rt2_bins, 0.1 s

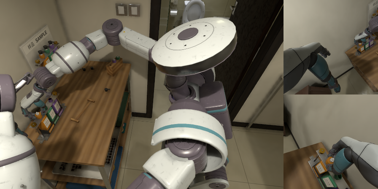R 858 4 979, 1 0 -100, 82 58 1, 24, tips 21 35 153, 33 80 154, 9 79 154. L 607 307 1307, 0 0 -100, -100 0 0, 119, tips 21 14 152, 30 -130 154, 6 -130 154. Base. Camera 157 497 1761, 14 -70 -70, -98 -20 1

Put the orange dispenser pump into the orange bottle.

0 128 128 128 128 128 128 234 128 122 130 128 131 129 128 131 129 128 128 128 128 128 128 0 128 128 128 128 128 128 128 128 128 128 128 128
